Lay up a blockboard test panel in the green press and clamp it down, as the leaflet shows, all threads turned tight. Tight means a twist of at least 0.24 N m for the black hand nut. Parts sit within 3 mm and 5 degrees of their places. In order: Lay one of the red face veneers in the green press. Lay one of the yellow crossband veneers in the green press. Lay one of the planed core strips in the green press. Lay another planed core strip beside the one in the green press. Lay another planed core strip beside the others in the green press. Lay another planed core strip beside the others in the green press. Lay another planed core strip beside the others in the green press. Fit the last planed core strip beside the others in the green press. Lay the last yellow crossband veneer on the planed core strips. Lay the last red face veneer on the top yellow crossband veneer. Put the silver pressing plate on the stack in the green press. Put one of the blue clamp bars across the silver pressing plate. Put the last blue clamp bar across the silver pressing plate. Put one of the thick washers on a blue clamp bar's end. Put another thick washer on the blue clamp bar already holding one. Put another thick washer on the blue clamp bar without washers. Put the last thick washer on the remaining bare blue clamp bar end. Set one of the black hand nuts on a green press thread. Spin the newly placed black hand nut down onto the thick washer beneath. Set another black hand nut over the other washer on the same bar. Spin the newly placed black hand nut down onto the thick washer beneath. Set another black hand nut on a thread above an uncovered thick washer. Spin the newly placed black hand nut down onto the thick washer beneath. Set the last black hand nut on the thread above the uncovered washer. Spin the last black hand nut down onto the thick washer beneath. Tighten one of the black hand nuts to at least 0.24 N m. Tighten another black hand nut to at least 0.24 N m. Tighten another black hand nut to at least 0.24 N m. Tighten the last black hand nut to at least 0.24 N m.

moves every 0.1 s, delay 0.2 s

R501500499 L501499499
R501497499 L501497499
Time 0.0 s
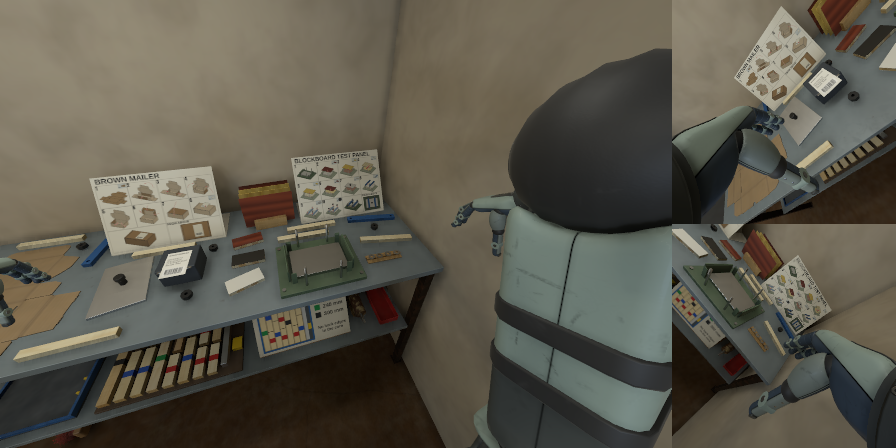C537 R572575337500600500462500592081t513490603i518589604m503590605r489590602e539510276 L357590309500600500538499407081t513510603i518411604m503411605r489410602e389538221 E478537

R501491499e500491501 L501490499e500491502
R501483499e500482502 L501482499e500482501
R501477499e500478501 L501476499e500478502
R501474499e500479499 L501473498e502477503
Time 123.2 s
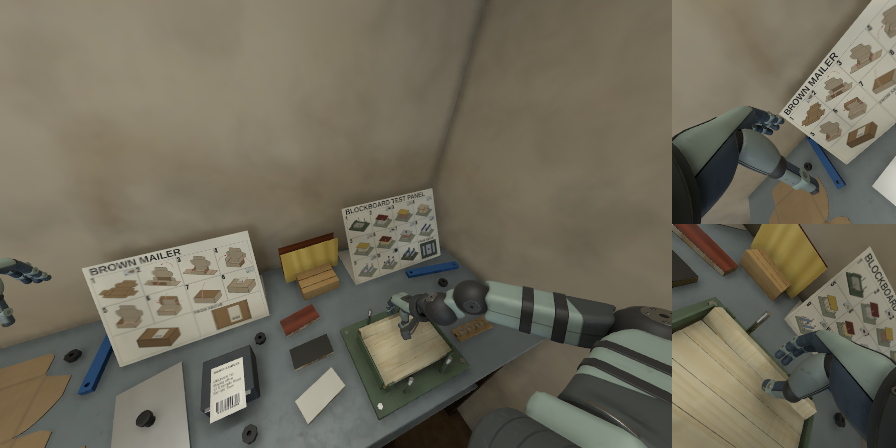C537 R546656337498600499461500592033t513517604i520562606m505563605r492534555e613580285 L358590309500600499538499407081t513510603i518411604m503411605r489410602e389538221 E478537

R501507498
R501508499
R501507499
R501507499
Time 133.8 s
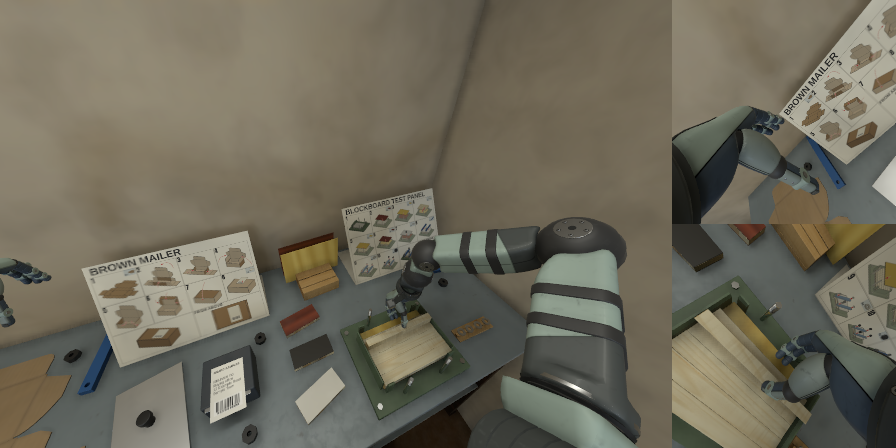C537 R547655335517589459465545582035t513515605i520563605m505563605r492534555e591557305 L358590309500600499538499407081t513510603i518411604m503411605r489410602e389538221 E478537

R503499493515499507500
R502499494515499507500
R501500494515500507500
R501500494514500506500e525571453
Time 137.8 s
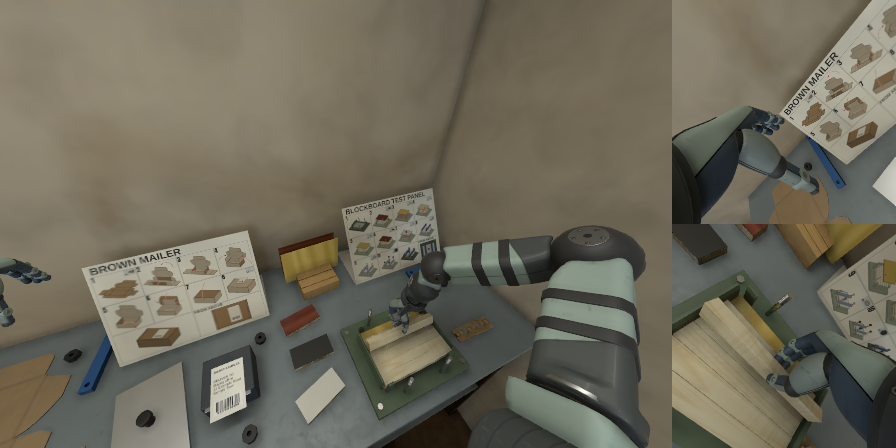C537 R548659332517590460465544583013t512526604i520552605m505552605r492534549e594558304 L358590309500600499538499407081t513510603i518411604m503411605r489410602e389538221 E478537

R501500500489500496500
R501501501489500495500
R501502502489500495500m500491496r500501499
R500502502488500494500
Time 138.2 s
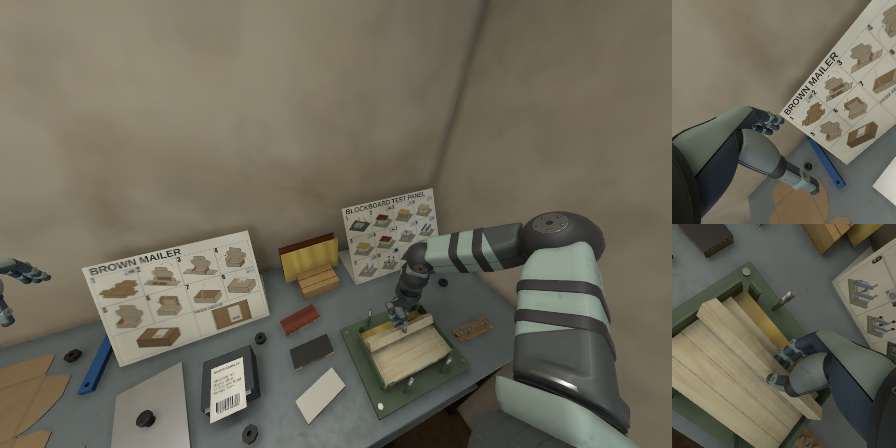C537 R548659332523580445469559574013t512526604i520552605m505552605r492535548e585556309 L358590309500600499538499407081t513510603i518411604m503411605r489410602e389538221 E478537

R500503502487500494500
R500503503487501495500t502514496i499493498m499492497r500501500
R500502502492501497500t501506498i500497499m500497499
R501500500497500498500t499500500i500500499m500501500r500499500
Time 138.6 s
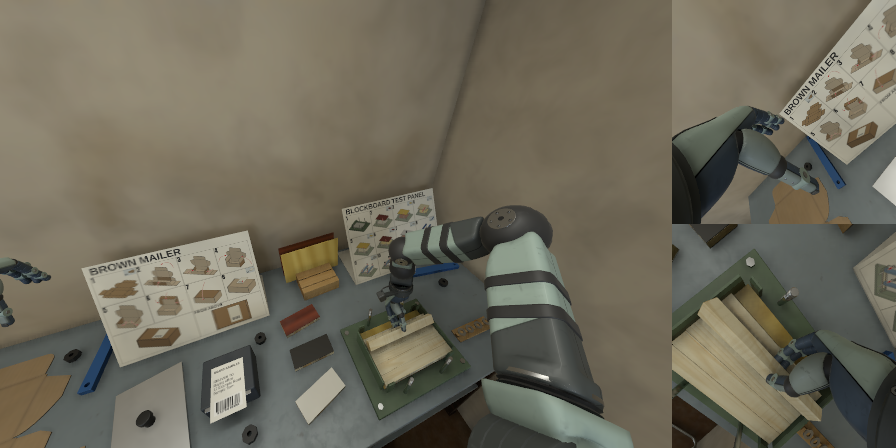C537 R548660332530566431475575561013t512526604i520552605m506552605r492536547e573557316 L358590309500600499538499407081t513510603i518411604m503411605r489410602e389538221 E478537

Rt500499500i500501500r500499500
Rm500501500
R501500499t500499500i500501500m500501500
Rt500498500i500502500m500502500
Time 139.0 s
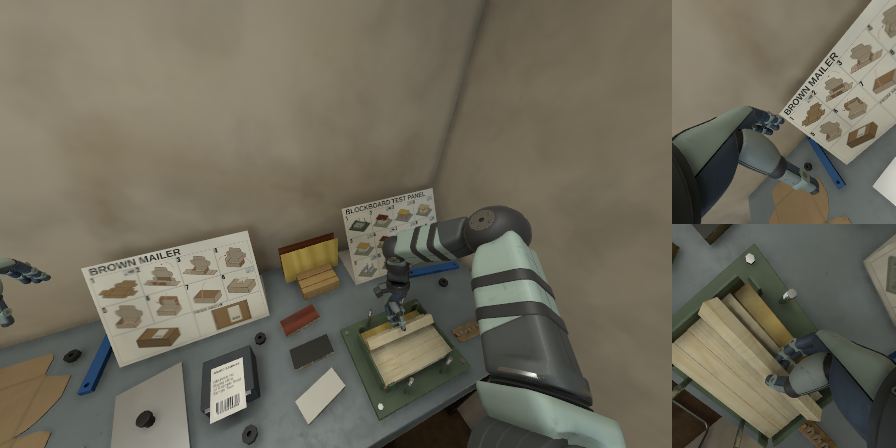C537 R548660333531561427477579557017t512524605i520553605m506554605r492535547e567558318 L358590309500600499538499407081t513510603i518411604m503411605r489410602e389538221 E478537

Rt500497500i499503500m500503500
Rm500504500
Rt500499500i500501500
Rm500504500
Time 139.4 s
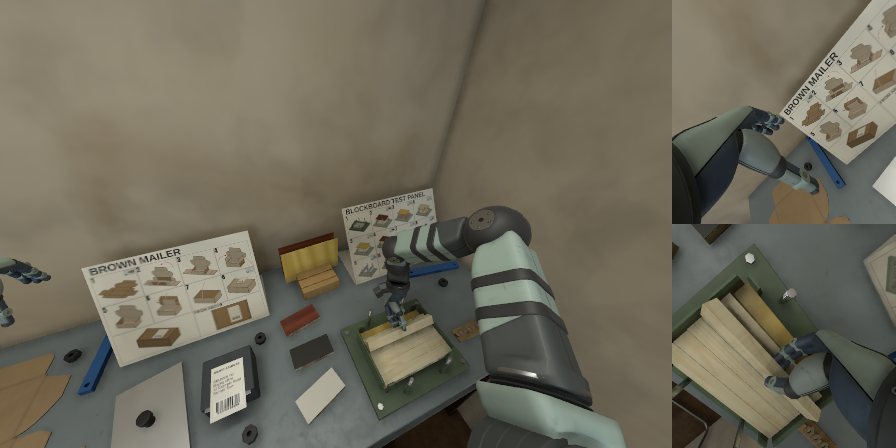C537 R548660333531561428477579557021t512522605i520556605m506554605r492535547e567558318 L358590309500600499538499407081t513510603i518411604m503411605r489410602e389538221 E478537

R500499501t500497500i500504500m500507500r500499503
R499499503t500495500i500506500m500510500r500499504
R498498504501500501500m500506500r500498505
R498497504502500501500r500499505
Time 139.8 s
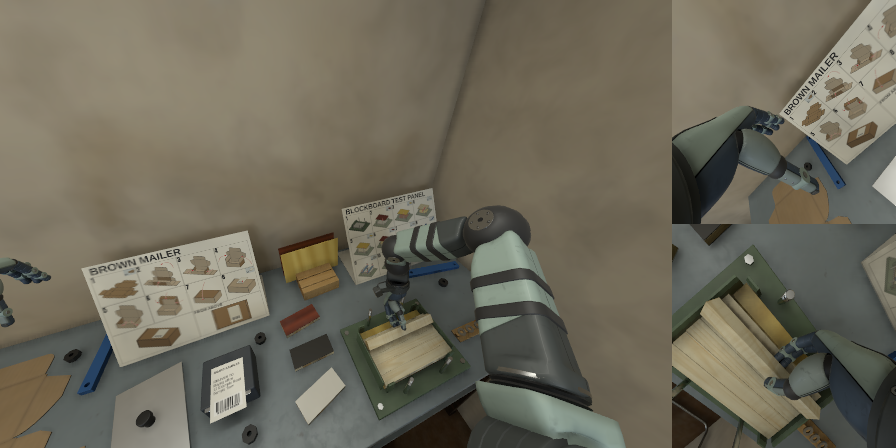C537 R548660334531562428477579557027t512520605i520558605m506560605r492535548e567558318 L358590309500600499538499407081t513510603i518411604m503411605r489410602e389538221 E478537

R500496502506500502500r500500504
R501494500510500504500m500499501
R502492497513500506500e531494487
R502492496515499507500m500498500r500500501
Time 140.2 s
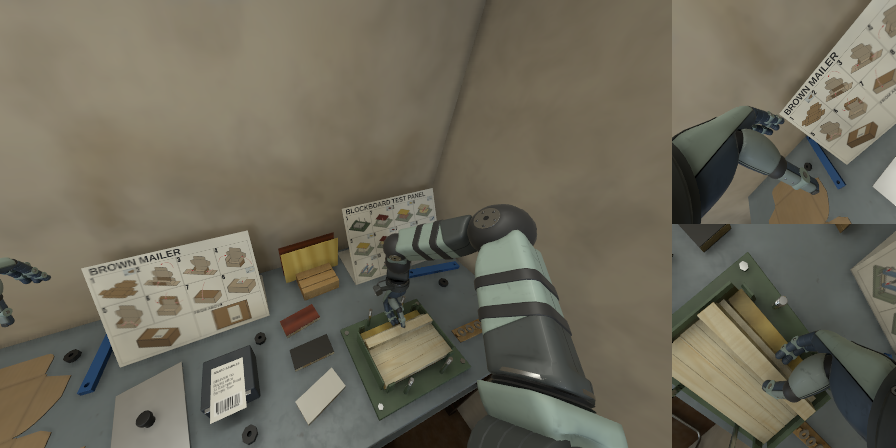C537 R547659335530567432475574562034t512517605i520562605m506564605r492533554e568557317 L358590309500600499538499407081t513510603i518411604m503411605r489410602e389538220 E478537

R502493496516499507500
R502494496515500506500
R502496495515500506500
R502497495515500507500
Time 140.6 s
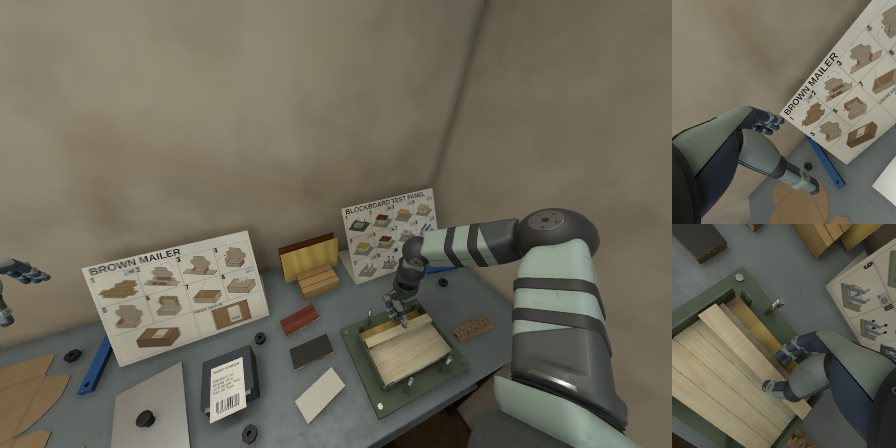C537 R547656335522583450468555577033t512517605i520562605m506563605r492534555e583555310 L358589309500600499538499407081t513510603i518411604m503411605r489410602e389538221 E478537

R502497494515500507500
R502498494516500506500
R503499494516500506500
R503500494515499507500
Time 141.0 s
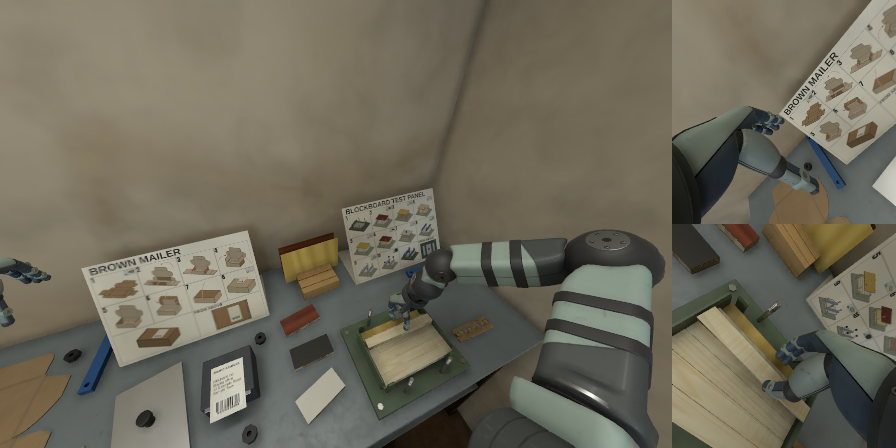C537 R547655334513595471464532587033t512517605i520562605m506562605r492534555e597558301 L358590309500600499538499407081t513510603i518411604m503411605r489410602e389538221 E478537

R502500495514499506500
R500500495512499506500e526566460
R500500495510500505500e517574458
R502501496506500502500e506541475
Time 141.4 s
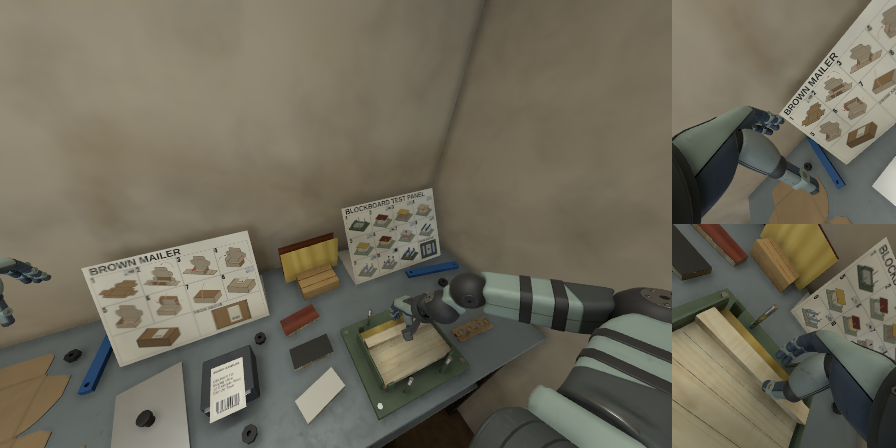C537 R548655333504600493461508592033t512516605i520562605m506562605r492534555e611573288 L358590309500600499538499407081t513510603i518411604m503411605r489410602e389538221 E478537

R501501497502500500500e502506494
Re501497501
hold
hold
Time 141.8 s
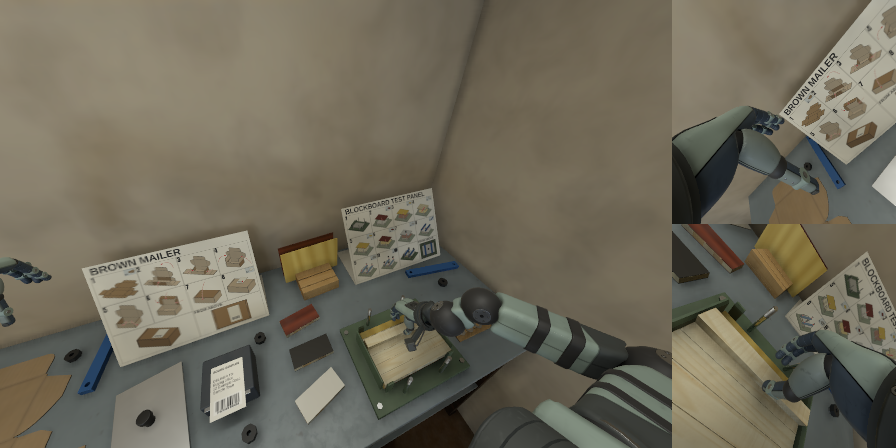C537 R548655332501600500461500592033t512516605i520562605m506562605r492534555e616593276 L357589309500600499538499407081t513510603i518411604m503411605r489410602e388538222 E478537

hold
R502506498500501501500
R502513498500502501500
R501513498500502500500e500498502
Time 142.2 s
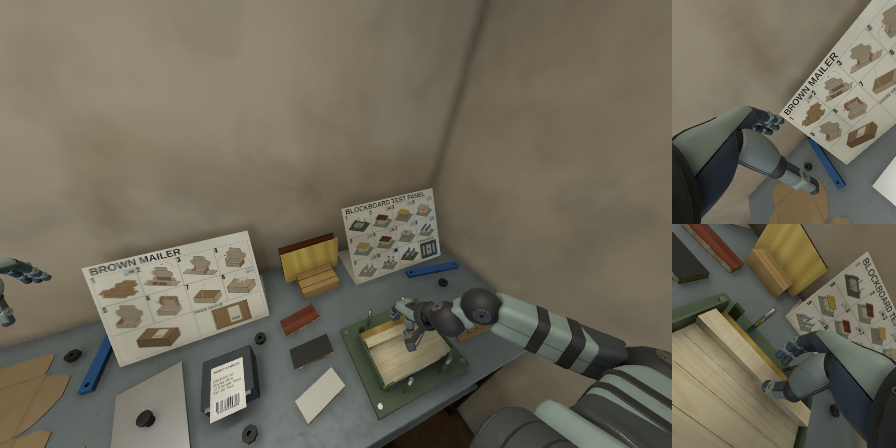C537 R548655332501600500461500592033t512516605i520562605m506562605r492534555e616593276 L358590309500600499538499407081t513510603i518411604m503411605r489410602e389538221 E478537

R501509499
R501505499
hold
hold
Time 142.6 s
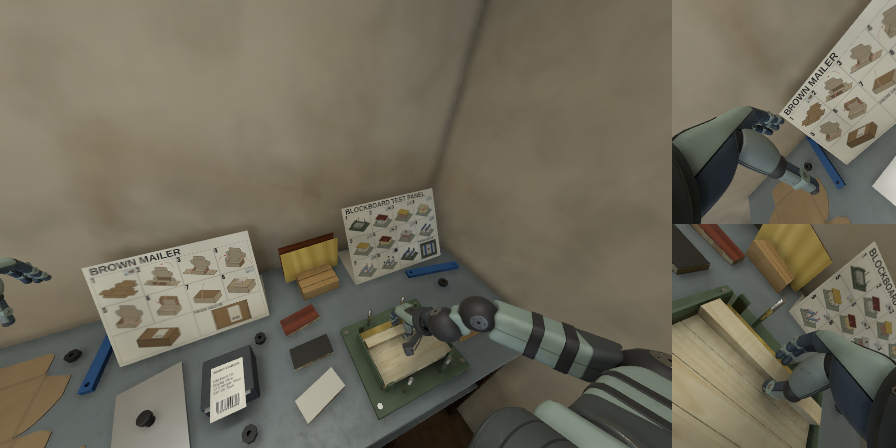C537 R548661332501600500463500593033t512516605i520562605m506562605r492534555e616593275 L358590309500600499538499407081t513510603i518411604m503411605r489410602e389538221 E478537

Rt500502500i500498500m500498500
Rt500505500i500494500m500495500
Rt500509500i500491500m500492500
Ri500494500m500493500
Rt500502500i500494500m500495500
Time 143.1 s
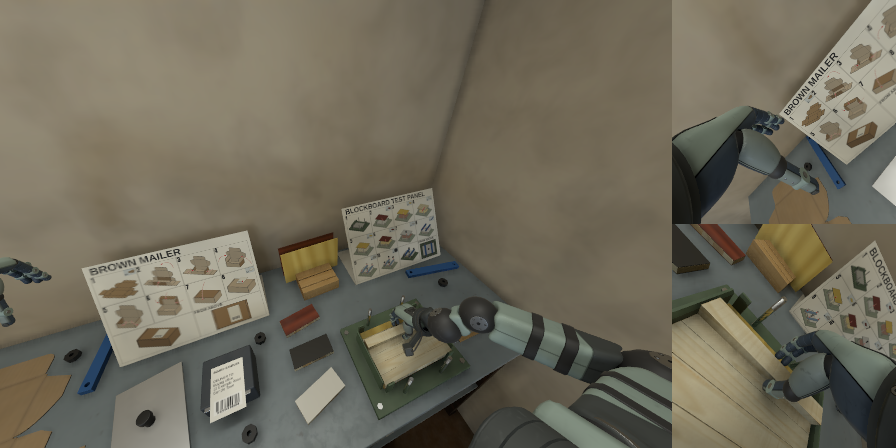C537 R548661332501600500463500593029t512518605i520560605m506560605r492534555e616594275 L358590309500600499538499407081t513510603i518411604m503411605r489410602e389538221 E478537

Rt501505499i500497499m500498499
Rt502513496i499493498m499495498r500500498
Rt502522492i499491496m499492496
Rt502522492i498489496m499491496r500500497
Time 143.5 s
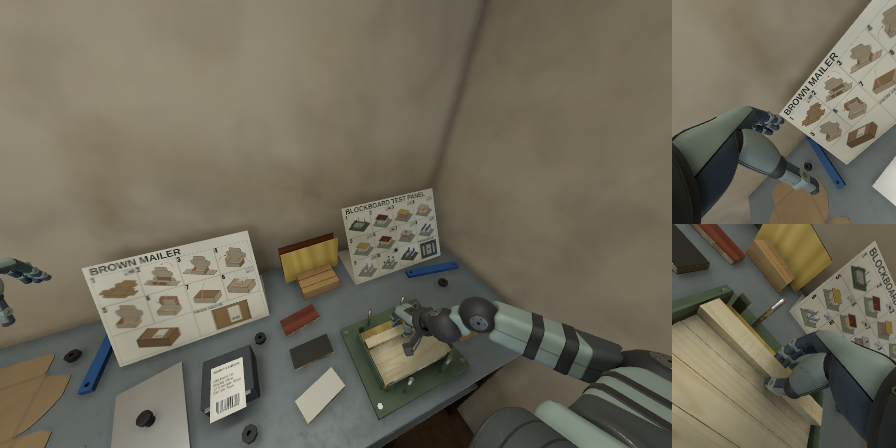C537 R548661332501600500463500593022t512521605i520555606m506555606r492534555e616594275 L358590309500600499538499407081t513510603i518411604m503411605r489410602e389538221 E478537

Rt502522493i498488496m500490496e499491505
Rr500500498e499484508
Rr500500498
R500498501r500500498e499487508
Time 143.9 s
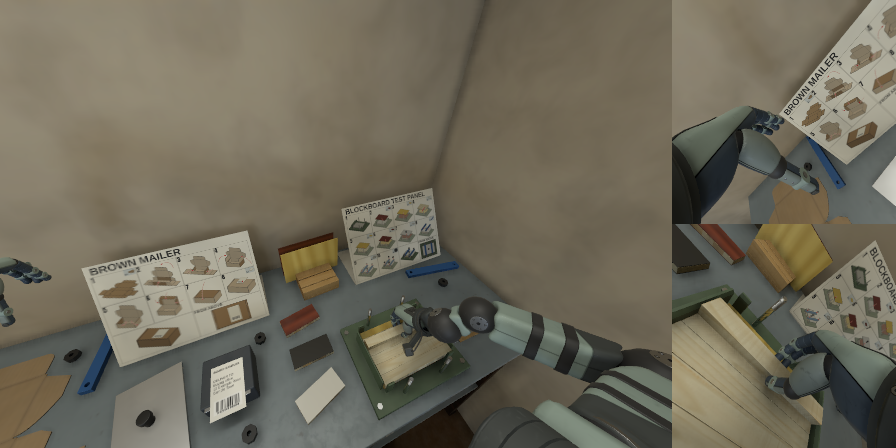C537 R548661332501600500463500593020t512523604i520555605m505555605r492534552e616592276 L358590309500600499538499407081t513510603i518411604m503411605r489410602e389538221 E478537

R499496504e497482513
R497496507500499500500r500500498e493474520
R496497511e487462528
R496499512500499500500e482459532
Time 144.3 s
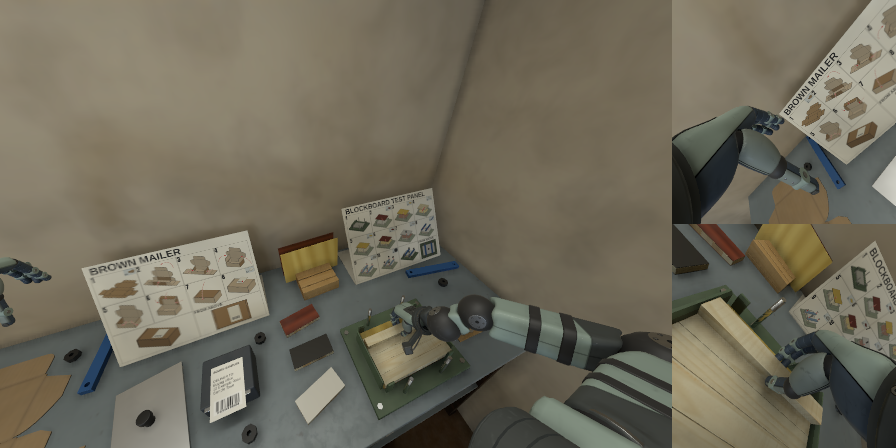C537 R548660333501600500463500593020t512523604i519555605m506555605r492534550e615586279 L358590309500600499538499407081t513510603i518411604m503411605r489410602e389538221 E478537

R496499513r500501499e481468527
R496499510
R498499505
Rr500501499
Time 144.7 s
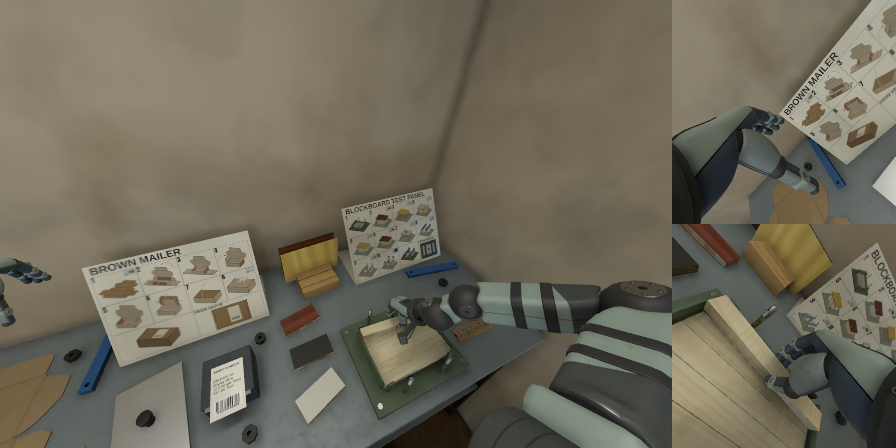C537 R546660338501600500462501592019t514523605i519555605m506555605r492534549e609571291 L358590309500600499538499407081t513510603i518411604m503411605r489410602e389538221 E478537

R501499499
hold
hold
hold
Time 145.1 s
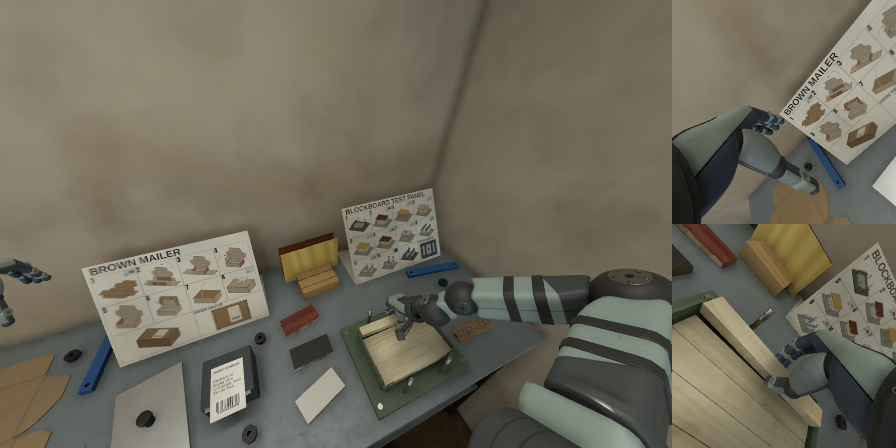C537 R545660340500600500462500592019t513523605i519555605m506555605r492535548e607569293 L358590309500600499538499407081t513510603i518411604m503411605r489410602e389538221 E478537

hold
R501499499
hold
Rt500522492r499501499
hold
R501499500500499499500
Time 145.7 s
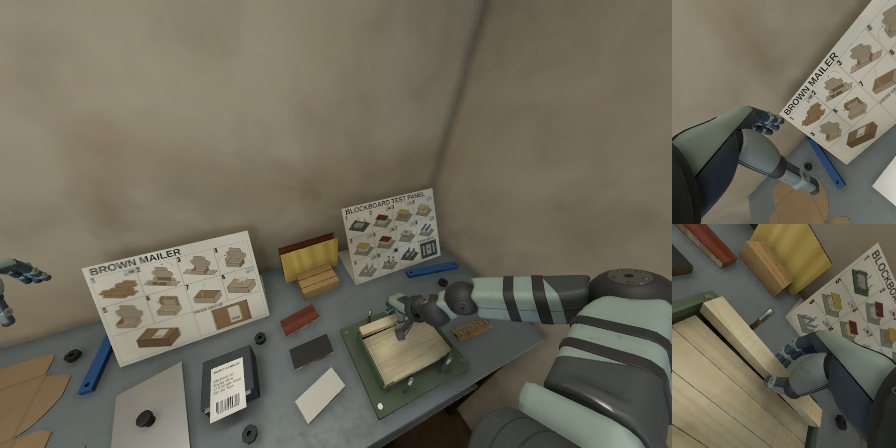C537 R545660340500600500462500592019t513523605i519555605m506555605r492536547e607569293 L358590309500600499538499407081t513510603i518411604m503411605r489410602e389538221 E478537

R499499500500498498500
R499500501
R500502500
R501503499500499500500
R501504499
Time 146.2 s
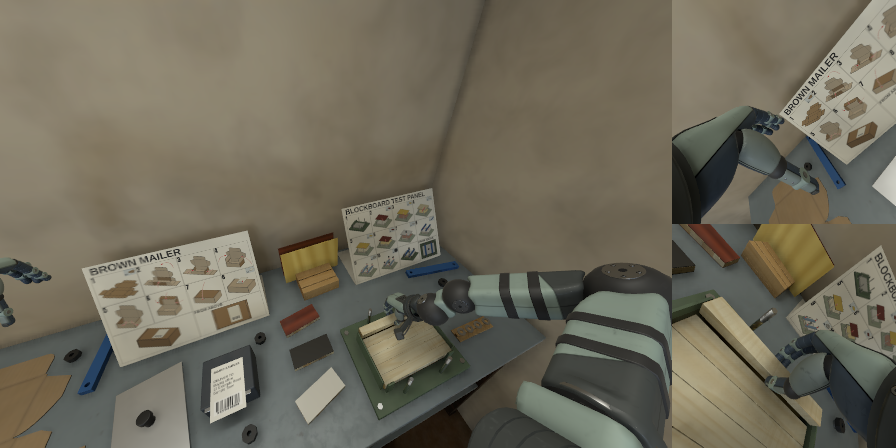C537 R544660340502600500460501592019t512523604i519555605m506555605r491536546e606568295 L358590309500600499538499407081t513510603i518411604m503411605r489410602e389538221 E478537

R501504499
R501502499
R501501499
hold
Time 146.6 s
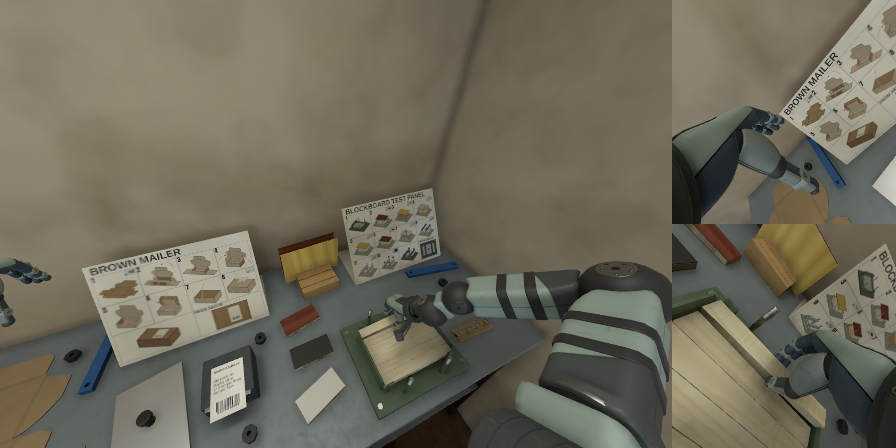C537 R544662340502600500460501591019t512523604i519555605m506555605r491536546e605568296 L358590309500600499538499407081t513510603i518411604m503411605r489410602e389538221 E478537

hold
R500499499
R500499499500500501500
R501500499499500504500
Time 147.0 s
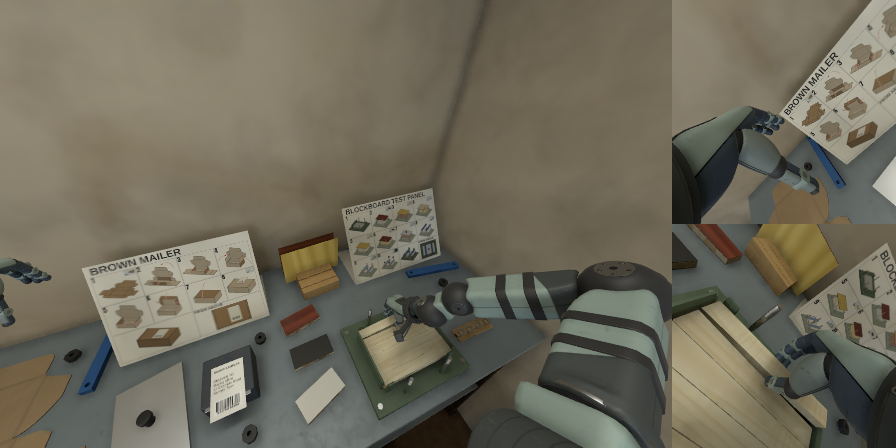C537 R544663340502600500460501591019t512523604i519555605m506555605r491536546e605568296 L358590309500600499538499407081t513510603i518411604m503411605r489410602e389538221 E478537

R501501500498500507500
R501501499499500505500
R501500499500500502500
hold
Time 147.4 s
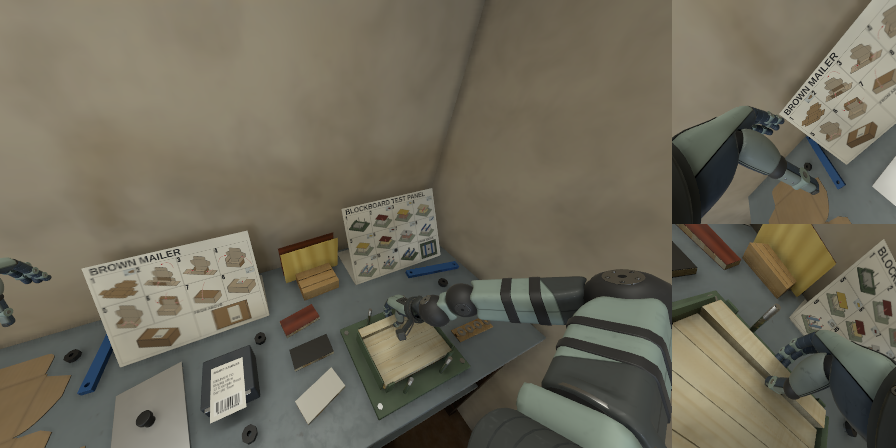C537 R544663340496600498460500592019t512523604i519555605m506555605r491536546e607570294 L358590309500600499538499407081t513510603i518411604m503411605r489410602e389538221 E478537

hold
R501501499t500511497i500494498m500495498
Rt500501500i500501500m500500501
Rt500499500m500501500
hold
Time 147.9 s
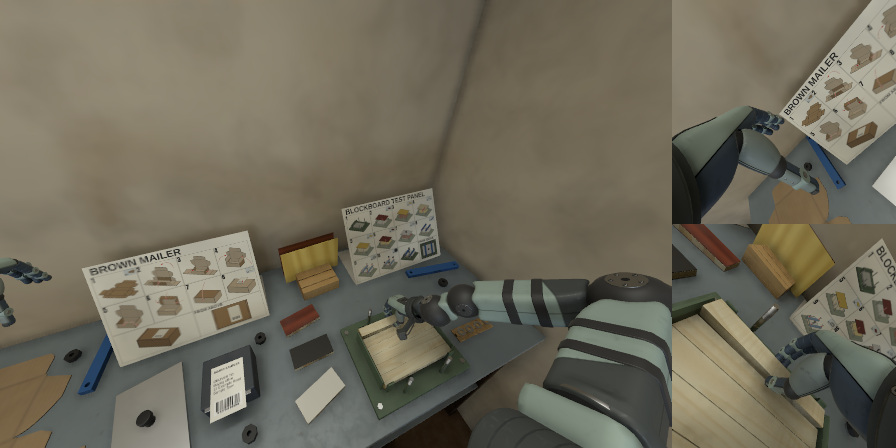C537 R544663341495600498460500592020t512522604i520555605m506555605r491536546e608571293 L358590309500600499538499407081t513510603i518411604m503411605r489410602e389538222 E478537

Rt500499500i500501500m500501499
Rt500499500m500501500
Rt500495500i500505500m500505500
Ri500504500m500504500r500499504
Rt500495500
Rt500495500r500499504
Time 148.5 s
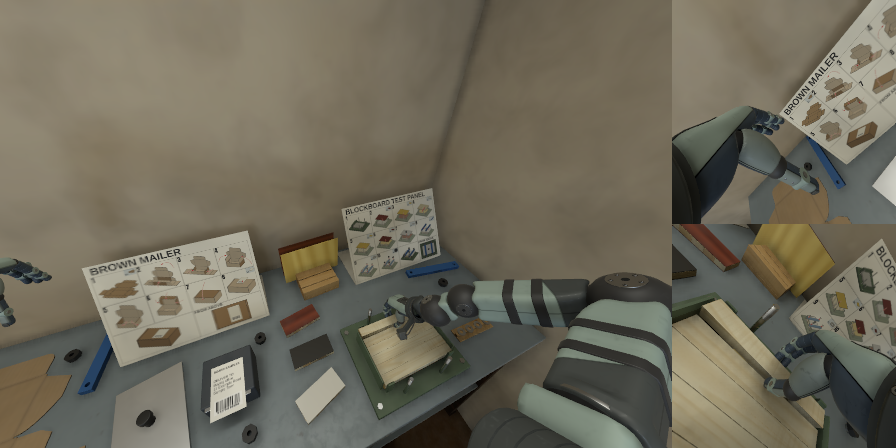C537 R544663341495600498460500592027t512520604i519559605m506559605r491536547e608571293 L358590309500600499538499407081t513510603i518411604m503411605r489410602e389538221 E478537

R501499498t500494500i500501500m500502500r501499504
R501497498t500495501r501499504
Rr500499504
R501497499t500501500
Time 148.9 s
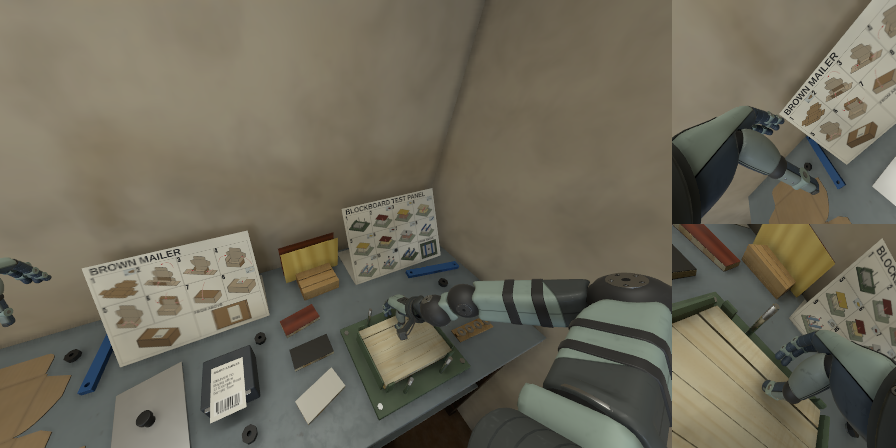C537 R544663340495600498460500592034t512515604i519561605m506562605r491535552e608571293 L358590309500600499538499407081t513510603i518411604m503411605r489410602e389538221 E478537

Rt500503500
hold
hold
R500488499
R498477500t500502500i500498500m500498500
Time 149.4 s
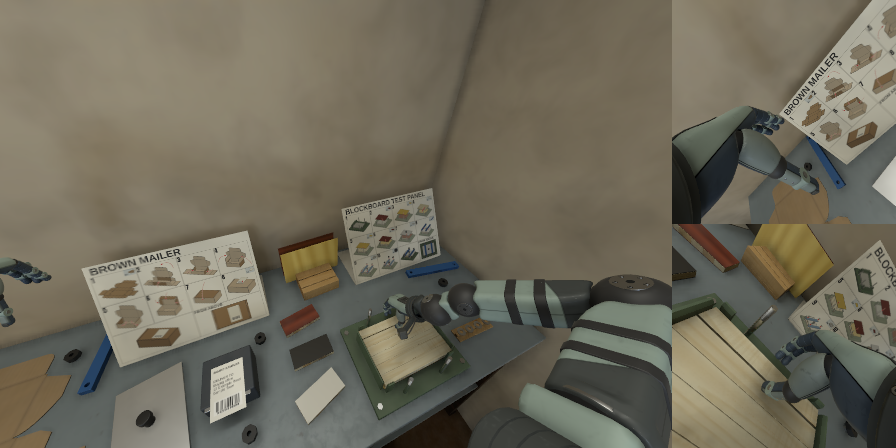C537 R544662341495600498460500592034t512515605i519562605m506562605r491534555e608571292 L358590309500600499538499407081t513510603i518411604m503411605r489410602e389538221 E478537

R491472507501500501500t500505500i500495500m500495500
R483472515503500501500t500505500
R474476523504500500500t500505500i500495500m500495500
R466481529504500501500t500505500i500496500m500495500
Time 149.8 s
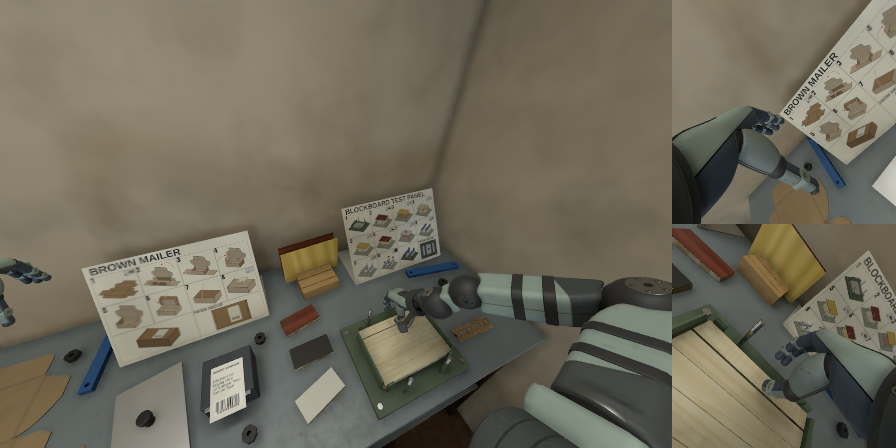C537 R542654342494600499460499591030t513518605i519560605m506560605r491534555e608569291 L358590309500600499538499407081t513510603i518411604m503411605r489410602e388538221 E478537

R462485531505500502500t500503499i500498499m499498499
R462487531506500502500t501510497i500495498m499496498r500500498
R463487530507499502500t500501500i500499500m500499500r501500500e461493524
R463486530507499502500t500504499i500498500m500498500e463496520
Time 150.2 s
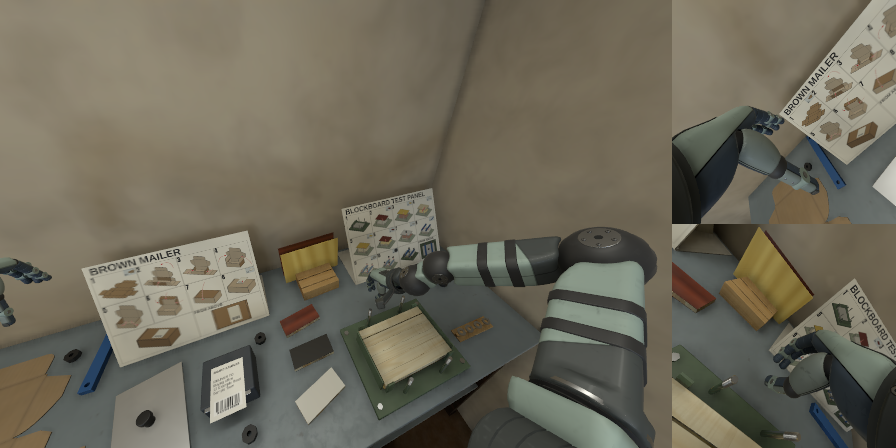C537 R529646355493600505460492591018t513524604i519554605m506555605r491534555e593556304 L358590309500600499538499407081t513510603i518411604m503411605r489410602e389538221 E478537

R463487530507500502500t501509497i499496499m500496499r500500498e463498518
R463487531507500502500t500498501i500501501m500500501r500500501
R463487531507500502500m500502501
R463488531506500502500i501503501
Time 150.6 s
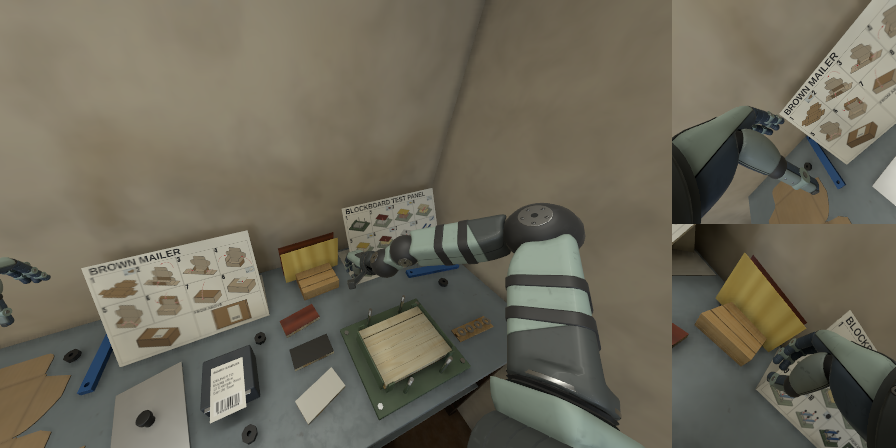C537 R511640369490598515459482590009t513530603i519551604m505552604r492534555e577553313 L358589309500600500538499407081t513510603i518411604m503411605r489410602e389538221 E478537

R464487531506499502500
R464487530506499502500
R466488528505500502500
R471489526504500501500
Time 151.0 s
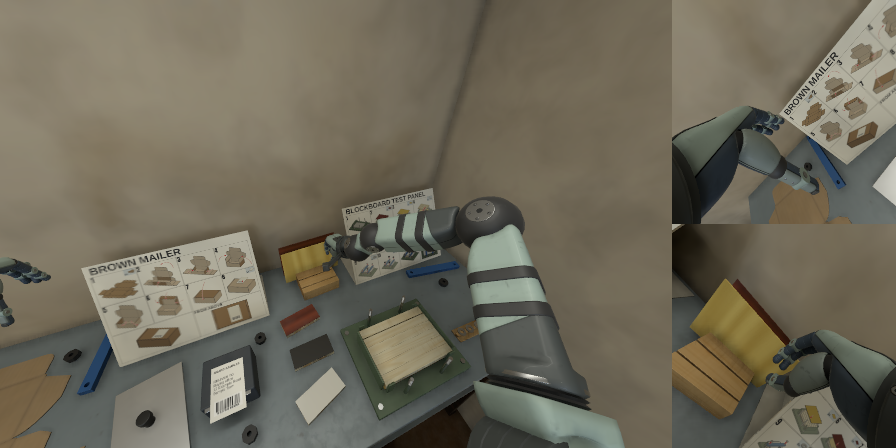C537 R495635384487596524459473587015t513526604i520553605m505554605r492534556e560554318 L358590309500600499538499407081t513510603i518411604m503411605r489410602e389538221 E478537

R479491518503500501500
R488495510502500501500
R495496505502500500500
R499497502
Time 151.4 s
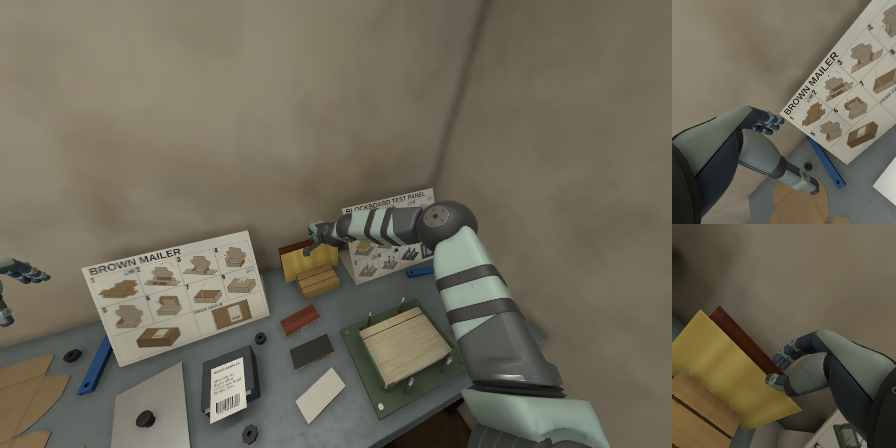C537 R481631395485595529460468586016t513525605i520553605m505554605r492534556e547557320 L358590309500600499538499407081t513510603i518411604m503411605r489410602e389538220 E478537

R500499501
R501500500
hold
hold
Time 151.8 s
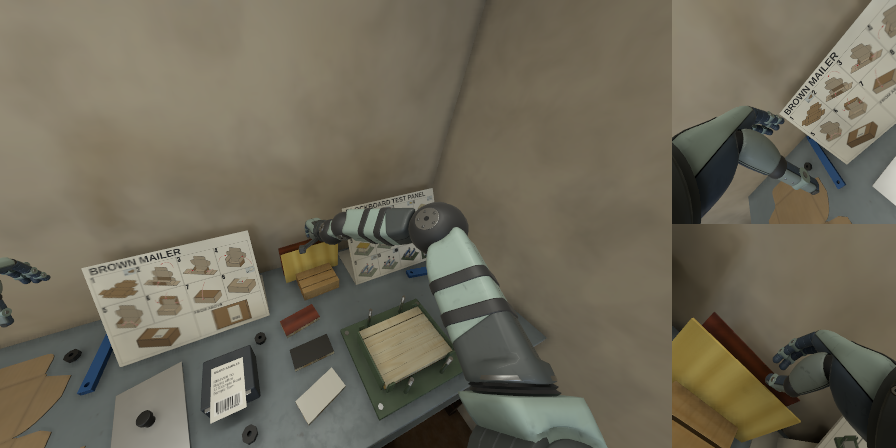C537 R479630397486594530460466585016t513525605i520553605m505554605r492534556e544558320 L358589309500600500538499407081t513510603i518411604m503411605r489410602e389538221 E478537

hold
hold
R502499499
hold
R502499499
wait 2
R500510498
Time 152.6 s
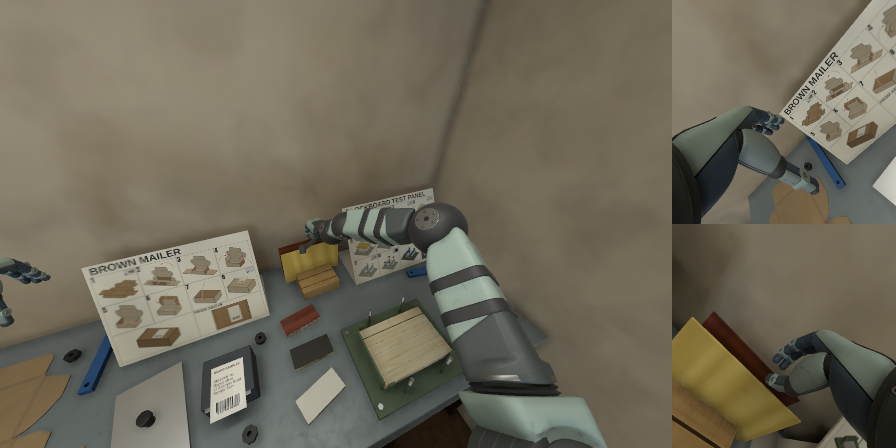C537 R479630397486594530460466585016t513525605i520553605m505554605r492534556e544558320 L358590309500600499538499407081t513510603i518411604m503411605r489410602e389538221 E478537

R499520497
R499521498501500501500
R500517499
R501515499
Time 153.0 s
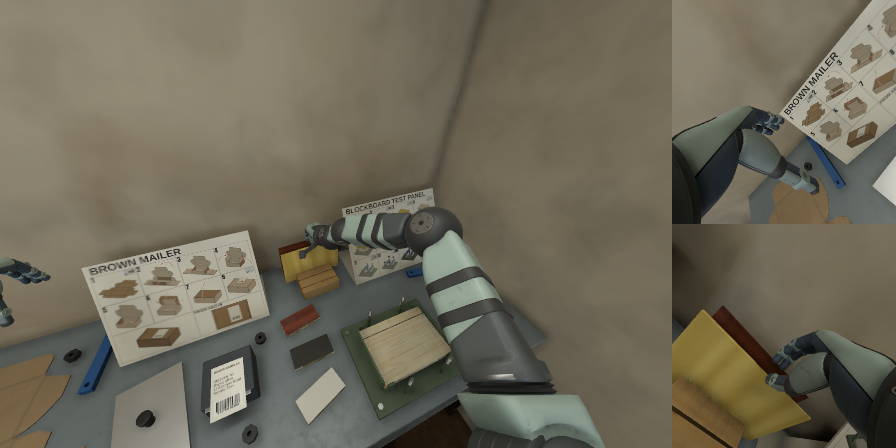C537 R479635397485594531460466585016t513525605i520553605m505554605r492534556e543561321 L358590309500600499538499407081t513510603i518411604m503411605r489410602e389538221 E478537

R502513499e499514502
R501508498
hold
hold
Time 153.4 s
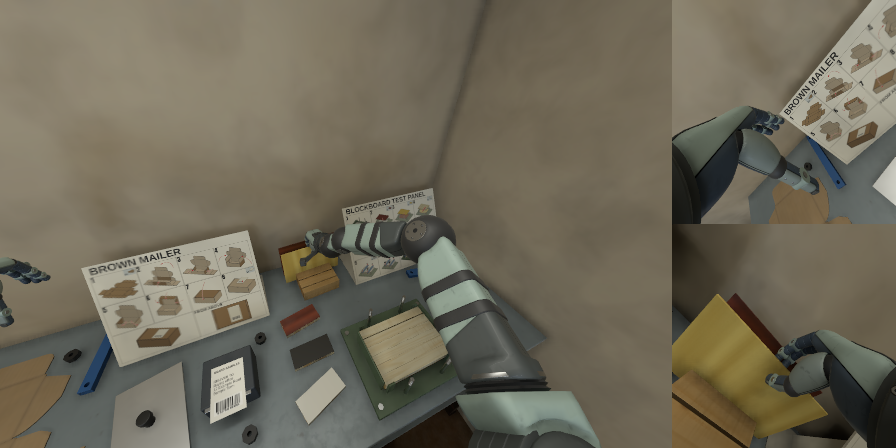C537 R479642396485594531460465585016t513525605i520553605m505554605r492534556e542566322 L358590309500600499538499407081t513510603i518411604m503411605r489410602e389538221 E478537

Rt500502500i500498500m500499500
Rt500505500i500495500m500495500
Rt500505500i500495500
Rt500505500i500495500m500495500
Rt500505500i500495500m500495500
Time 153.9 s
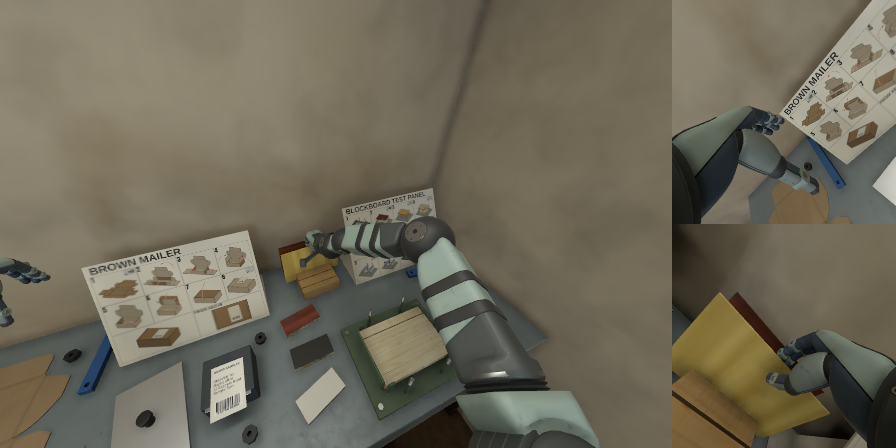C537 R478642396485594531460465585010t513528605i520550605m505551605r492534556e542566322 L358590309500600499538499407081t513510603i518411604m503411605r489410602e389538221 E478537

Rt500505500i500495500m500495500
Rt500505500i500495500m500495500
Rt500503499i499498499m500499499
Rt501509496i498495497m500497497r500500498
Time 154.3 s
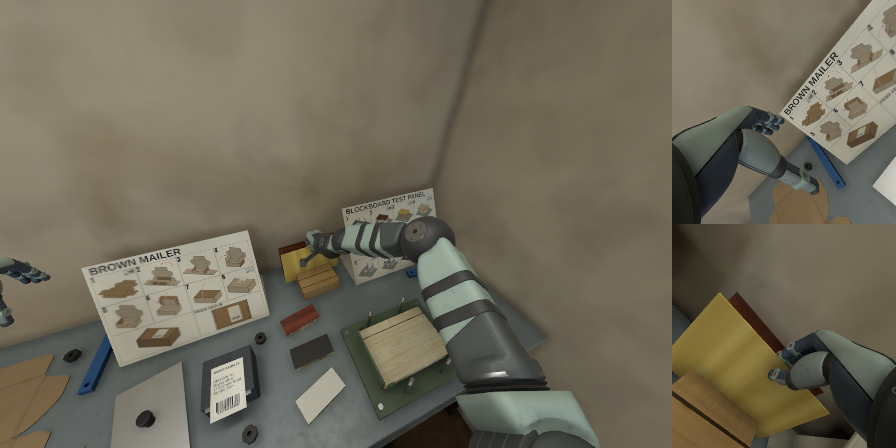C537 R478642396485594531460465585002t513532605i520546606m505546605r492534556e542566322 L358590309500600499538499407081t513510603i518411604m503411605r489410602e389538221 E478537

R502500500t501516493i497491496m500495497
Rt502518493i498492496r500500497
Rm499494498
Rm499493497r500500498
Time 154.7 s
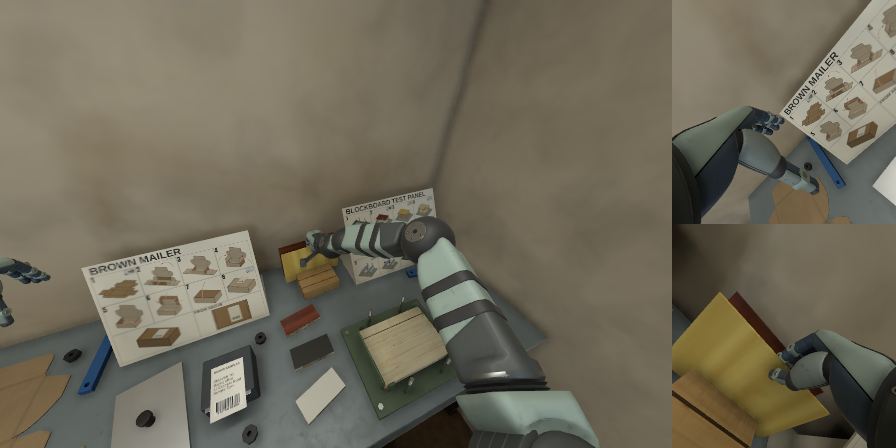C537 R479642397485594531460465585000t513534604i519545606m506545605r492534554e542567322 L358590309500600499538499407081t513510603i518411604m503411605r489410602e389538221 E478537

Rt502515494i498491496r500500498
Rr500500498
R501498499499500500500
R501493499496500498500m499493496r500500498
R501488500493500497500
R500483501489500495500
